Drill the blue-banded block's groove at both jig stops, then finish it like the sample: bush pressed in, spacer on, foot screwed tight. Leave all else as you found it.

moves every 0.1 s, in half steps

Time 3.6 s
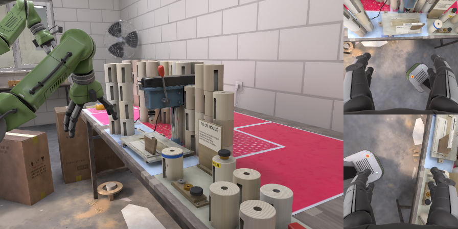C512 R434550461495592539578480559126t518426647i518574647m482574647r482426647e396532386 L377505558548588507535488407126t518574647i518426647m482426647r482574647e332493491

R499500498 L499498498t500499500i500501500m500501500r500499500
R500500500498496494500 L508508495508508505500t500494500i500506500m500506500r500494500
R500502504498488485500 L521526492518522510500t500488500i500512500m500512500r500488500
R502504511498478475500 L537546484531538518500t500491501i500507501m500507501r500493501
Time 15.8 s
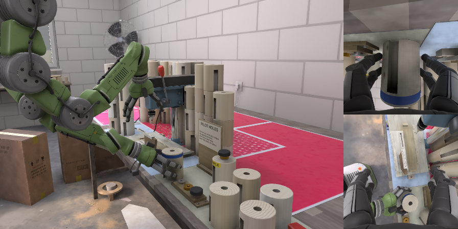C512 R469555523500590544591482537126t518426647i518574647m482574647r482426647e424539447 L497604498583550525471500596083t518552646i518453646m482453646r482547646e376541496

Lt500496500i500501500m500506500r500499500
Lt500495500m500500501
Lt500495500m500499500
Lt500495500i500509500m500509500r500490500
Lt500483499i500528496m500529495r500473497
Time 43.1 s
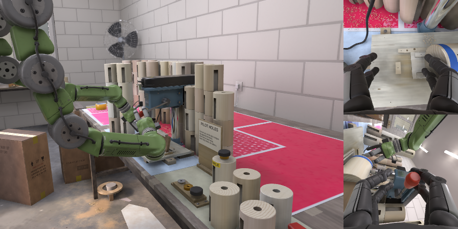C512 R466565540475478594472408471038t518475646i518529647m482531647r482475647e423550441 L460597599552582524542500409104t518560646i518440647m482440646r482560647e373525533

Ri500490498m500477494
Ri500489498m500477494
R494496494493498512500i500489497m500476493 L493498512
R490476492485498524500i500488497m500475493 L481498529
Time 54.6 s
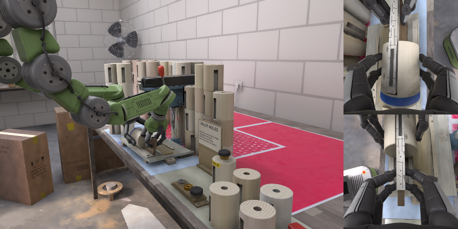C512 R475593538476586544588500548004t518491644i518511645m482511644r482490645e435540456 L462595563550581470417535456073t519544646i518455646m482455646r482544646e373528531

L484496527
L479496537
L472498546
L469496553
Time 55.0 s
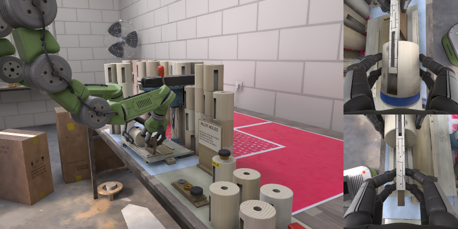C512 R475593538476587544587500548004t518491644i518511645m482511644r482490645e435540456 L457595571549581469417534456073t519544646i518455646m482455646r482544646e374527536

L469496553
L474498545
L479498535
L484496527
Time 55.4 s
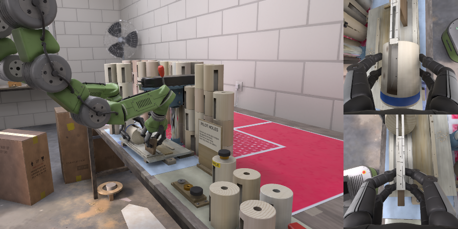C512 R475593538476587544587500548004t518491644i518511645m482511644r482490645e435540456 L452595580549581469417534456073t519544646i518455646m482455646r482544646e373524542

L487492520
L491486513
L494486506
L497490502
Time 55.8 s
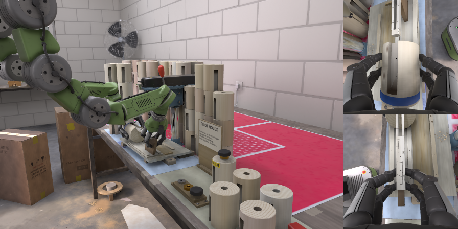C512 R475593538476587544587500548004t518491644i518511645m482511644r482490645e435540456 L450594584549581469417534456073t519544646i518455646m482455646r482544646e373523544

L499492498
L499494498
hold
hold
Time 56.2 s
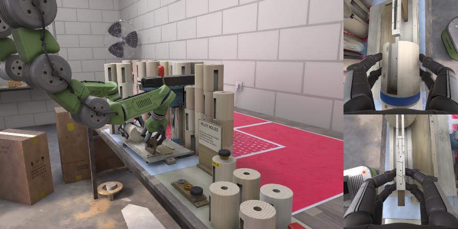C512 R475593538475587544587500548004t518491644i518511645m482511644r482490645e435540456 L450594584549581469417534456073t519544646i518455646m482455646r482544646e373523544

Rt500532477i500450454m500452456r500548456
Rt500529482i500455464m500456466r500545464
Rt500511497i500472486m500473487r500526487
Rt500475508i500517507m500518507r500481507
Rt500445505i500546506m500547506r500449505
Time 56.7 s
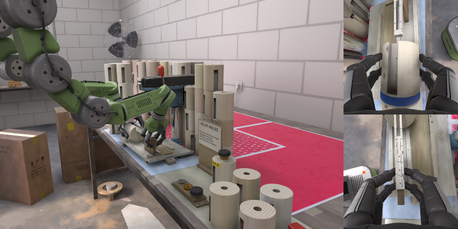C512 R475593538475586544588500548018t518480650i518514648m482515648r482484649e435540456 L450593584549581469417534456073t519544646i518455646m482455646r482544646e373523544

Rt500444501i500554503m500553503r500449503
Rt500462496m500542498r500461498
Rt500482495i500529494m500528494r500474494
hold
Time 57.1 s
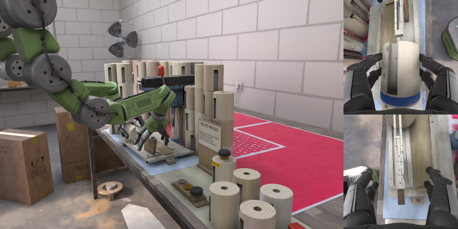C512 R475593538475586544587500548118t518430648i518564650m482565649r482437650e435540456 L450594584549581469417534456073t519544646i518455646m482455646r482544646e373523544

hold
Rt500498499
R500492496t500507500i500497500m500497500r500502500 L492494495
R505470485498500497500t500515500i500491500m500491500r500508500 L475484487
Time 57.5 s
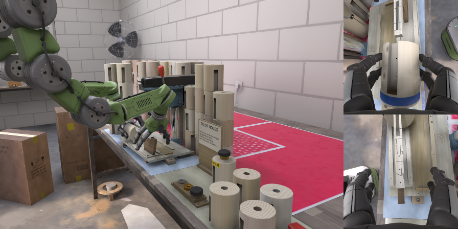C512 R475593538475586544588500548126t518427647i518573647m482573647r482427647e435540456 L450593584549581469417534456073t519544646i518455646m482455646r482544646e373523544

R512446474495498496500t500513500i500489500m500488500r500511500 L456476476503502501500
R516432461495490492500t500509499i500490499m500489499r500510499 L446470456508506497500
R521430451496478486500t500505499i500490499m500490499r500510499 L447470439511510495500e447532427
R522444446498460482500i500490500m500489500r500510500 L459476424520516494500
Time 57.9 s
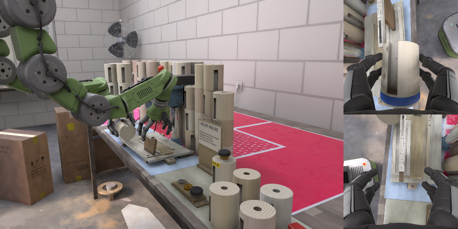C512 R479578529479590539581494558099t518443646i518558647m482557646r482442647e435538455 L438587574549583473415539463073t519544646i518455646m482455646r482544646e362529532

R526460443499446477500t500504500i500489500m500488500r500512500 L478484417526520493500
R527472445500440474500t500505500i500488500m500487499r500512500 L500492422528520492500
R525478446500440474500t500507500i500489497m500488494r500511496 L515496431528522492500
R523480447501440476500t500508500i500489492m500488489r500512491 L525498435528522492500
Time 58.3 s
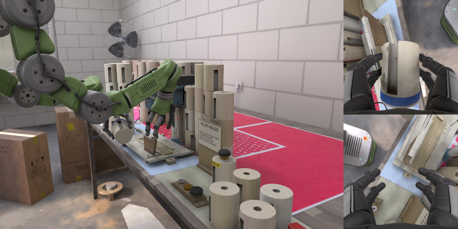C512 R485572517481593530546481587078t518449646i518544645m482541643r482457645e438536453 L439586558551584483414549486073t519544646i518455646m482455646r482544646e353534515

R522482448501438476500t500508500i500488487m500487486r500513486 L529500437528522492500
R521486447500438478500t500508496i500488486m500489489r500512487 L529500437528522492500
R521492447499438479500t500509492i500489491m500490494r500511492 L530500438527520490500
R523496447500438481500t500509489i500490496m500491498r500510497 L531500440527520490500
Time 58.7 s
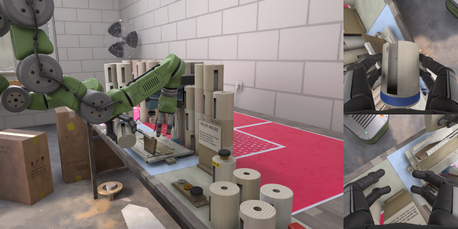C512 R490570505484596523498477597052t518461641i518529631m482528631r482472631e439535451 L446587545554584493417555511073t519544646i518455646m482455646r482544646e348536508

R522500448500438481500t500512488i500494499m500495500r500506499 L530500438528522492500
R522502448498438482500t500510492i500495500m500496500r500505500 L530500438530522491500
R522504448498438485500t500508495i500496500 L530500438530522491500
R523506450498436485500t500506499 L530500438528520492500
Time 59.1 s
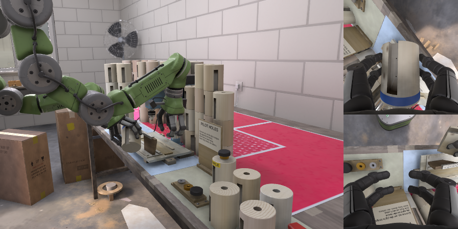C512 R496571494487598516451480585034t518473631i518523631m482523631r482478631e440536449 L454587532559581502424554537073t519544646i518455646m482455646r482544646e344538504

R523512450498436485500t500505500 L529500441527520490500
R521514451498436485500t500505500 L530502443527522490500
R519516452496436486500 L529502446528522492500
R519522455496436486500 L533504451530520491500
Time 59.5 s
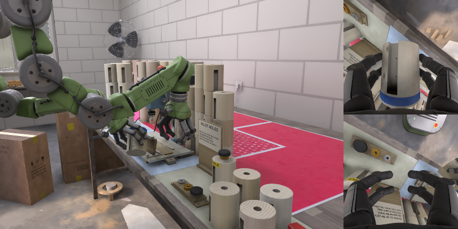C512 R501575483492599509415489552028t518478631i518522631m482522631r482478631e440538446 L461588520564576509435548559073t519544646i518455646m482455646r482544646e344540503

R516530459497436488500 L533506455530522491500
R514538463497436488500 L534506460528522492500
R511544469495436489500 L535506466527520490500
R508554479496438490500 L536508470527520490500
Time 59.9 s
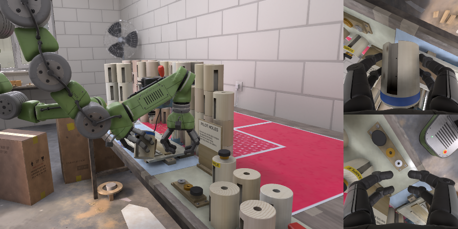C512 R505584475497600504400497507027t518478631i518522631m482522631r482478631e439544444 L470590512571569514449537577073t519544646i518455646m482455646r482544646e347541503

R504564488497442492500 L536512475528522492500
R500568496497448495500 L537512476528522492500
R497566499498454497500 L538510478528522492500
R496556500498460497500 L540510481528520492500
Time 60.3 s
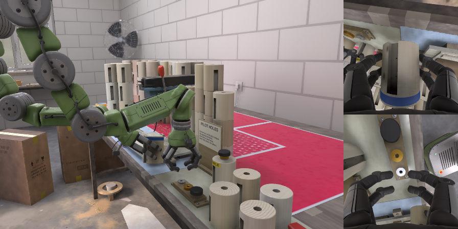C512 R505599474498600501405499470027t518478631i518522631m482522631r482478631e436546443 L479593507578561516465521591073t519544646i518455646m482455646r482544646e353543502

R496544500498468497500 L539512483530520491500
R496524500 L539514483530522491500
R497506499501496497500 L537518484525520491500
L531526490519516493500i501546488m501543488r501455487
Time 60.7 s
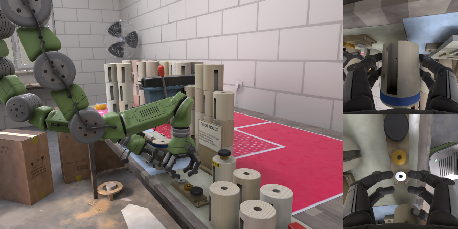C512 R505604474500600500409500459027t518478631i518522631m482522631r482478631e435547443 L488597503584552515480504598073t519544646i518455646m482455646r482544646e361544501

L525534494514510496500
L513534499508504497500
L506526501
L499514503500500500500
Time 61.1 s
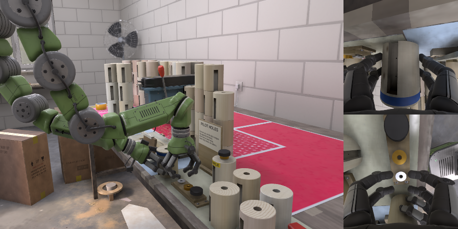C512 R505604474500600500409500460027t518478631i518522631m482522631r482478631e435547443 L492604503585550515483499599073t519544646i518455646m482455646r482544646e366544500

hold
hold
hold
hold
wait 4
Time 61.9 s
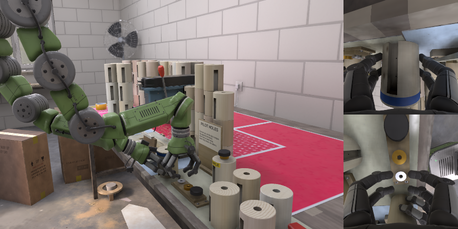C512 R505604474500600500409500460027t518478631i518522631m482522631r482478631e435547443 L492604503585551515483499599073t519544646i518455646m482455646r482544646e367544500

R496498500
R495498503
hold
hold
R497500499t500499500i500499500m500499500r500501500 Lt499471494i501544489m501542489r501457488
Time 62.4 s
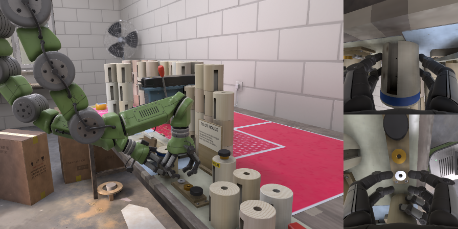C512 R505604475500600500409500460027t518478631i518522631m482522631r482478631e435547443 L492604503585551515483499599073t519544646i518455646m482455646r482544646e367544500

R497514499t500504500i500495500m500495500r500505500 L497498502t500486499i501522498m501521498r501478498
R497530502 Lt501500500i500500501m500500501r500500501
R497534502t500504500i500495500m500495500r500505500 Lt500501500i500499500m500499500r500501500
R496528500t500503500i500495500m500495500r500505500 L497498499t500501500i500499500m500499500r500501500
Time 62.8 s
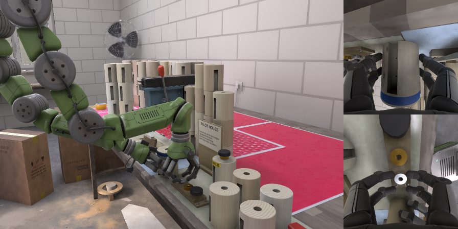C512 R505608475500600500409500460020t518482631i518518631m482518631r482482631e435547443 L492604503585551515483499599076t519546646i518453647m482454647r482546647e367544500

R497514499t500503500i500495500m500495500r500505500 Lt500502500i500499500m500499500r500501500
Rt500503500i500495500m500495500r500505500 Lt500503500i500497500m500498500r500502500
Rt500503500i500495500m500495500r500505500 Lt500509500i500491500m500491500r500508500
Rt500504500i500495500m500495500r500505500 Lt500510500i500491500m500490500r500511500
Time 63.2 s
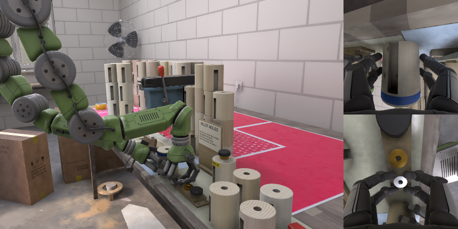C512 R505611475500600500409500460010t518485631i518512631m482512631r482488631e434547443 L492604503585550515483499599085t519550646i518450647m482451647r482549647e367544500

Rt500504500i500495500m500495500r500505500 Lt500507500r500508500
Rt500504500i500495500m500495500r500505500 L496500500m500497500
Rt500504500i500495500m500495500r500505500 L486498497
Rt500504500 L476498496
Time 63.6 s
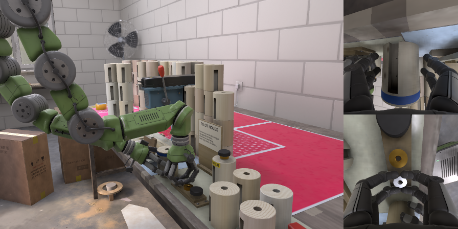C512 R505611475500600500409500460001t518490631i518507631m482507631r482493631e434547443 L490604503585551515483499599098t519557646i518443647m482443647r482557647e366544500

Rt500500499i500498499m500498499r500502499 L471498495499500498500
Rt500501498i500496497m500496497r500505497 L471498495501502497500
Rt500504497i500492495m500492495r500509495 L473498496501502497500
Ri500493496r500508496 L476498496
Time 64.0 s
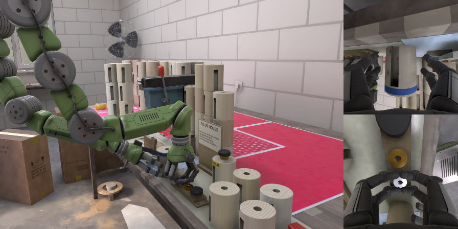C512 R505611475500600500409500460000t518491630i518505630m482506631r482494631e434547443 L485604502586550514484499599098t519557646i518443647m482443647r482557647e359546501

Ri500494497r500508496 L483498496
R498496501
R498492501
R498484501
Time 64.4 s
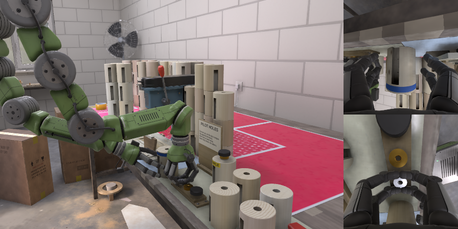C512 R505611475500600500409500460000t518492630i518504630m482506630r482494631e435547443 L483604501586549514484499599098t519557646i518443647m482443647r482557647e357546501

R497470499
R497454499
R497434499
R498418501
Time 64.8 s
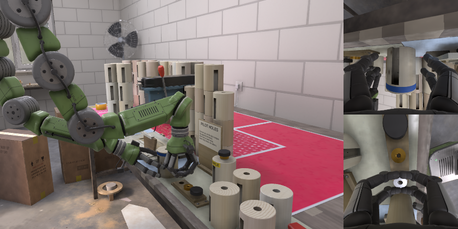C512 R505601475500600500409500460000t518492630i518504630m482506630r482494631e434547443 L483604501586549514484499599098t519557646i518443647m482443647r482557647e357546501

R496408505
R492406514
R483418537
R474436559
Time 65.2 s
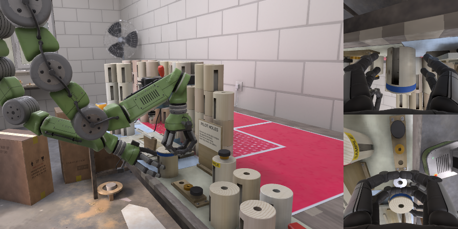C512 R503582479501600500409501460000t518492630i518504630m482506630r482494631e437544445 L483604501586549514484499599098t519557646i518443647m482443647r482557647e357546501

R464464577
R459488585e497480533 Le500502500
R464500577e495480529 Le500504500
R470502564
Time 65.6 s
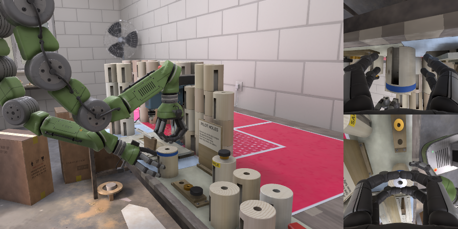C512 R496578494500600500409500460000t518492630i518504630m482506630r482494631e437540452 L483604501586549514484499599098t519557646i518443647m482443647r482557647e357547501

R477504546
R485506529
R491502513
hold
